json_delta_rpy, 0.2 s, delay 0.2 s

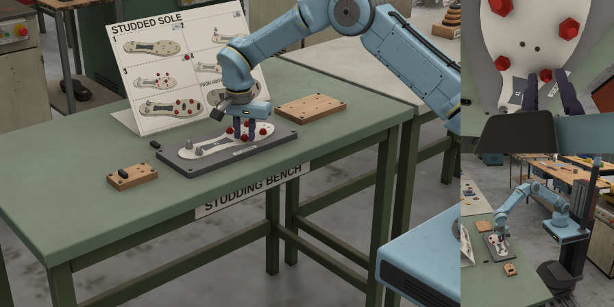R 670 157 920, 0 0 -100, -87 -50 0, 26. Base. Camera -480 1065 1608, 71 -54 -45, -62 -79 -3

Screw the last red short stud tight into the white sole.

{"arm": {"position": {"x": -4.7, "y": 1.7, "z": 0.1}, "rotation": {"roll": -0.4, "pitch": -0.3, "yaw": 24.4}}}
